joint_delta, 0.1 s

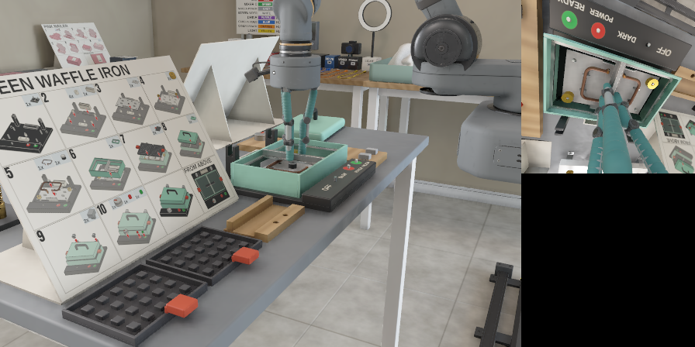R joints -17 15 21 129 -9 35 114, 491 59 63, 0 0 -100, -86 50 0, 19. Torso joints 711. Base. Camera 43 1014 355, 46 -83 -31, -88 -48 0

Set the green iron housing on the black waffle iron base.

R500500500500500500500511 B500500500
